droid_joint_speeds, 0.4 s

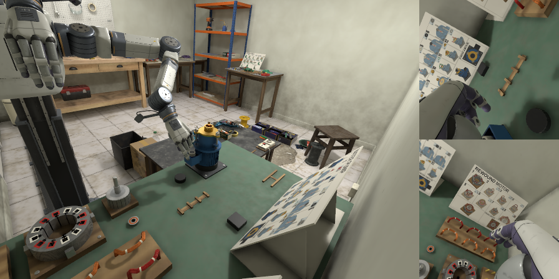R joints 141 -2 -111 103 -80 66 -79, 439 115 430, 0 0 -100, 100 0 0, 96, tips 15 -12 123, 21 106 124, 4 106 125, -13 107 122, -28 104 102. L joints 61 85 -93 118 26 -48 53, 459 443 125, 3 31 -95, -100 8 0, 38, tips 15 -10 124, 15 -83 126, 6 -43 74, -10 -41 66, -21 -39 59. Torso joints 746. Base. Camera 1022 130 537, -69 54 -48, 59 81 6

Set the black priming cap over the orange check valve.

[0.01, 0.00, 0.00, 0.01, 0.00, 0.00, 0.01, 0.00, 0.000, 0.000, 0.000, 0.000, 0.000, 0.000, 0.000, 0.000, 0.000, 0.000, 0.000, 0.000, 0.000, 0.000, 0.000, -0.03, -0.26, -0.36, -0.31, -0.38, 0.40, 0.28, 0.60, 0.000, 0.000, 0.000, 0.000, 0.000, 0.000, 0.000, 0.000, 0.000, 0.000, 0.000, 0.000, 0.000, 0.000, 0.000, 0.000, 0.000, 0.000, 0.000]
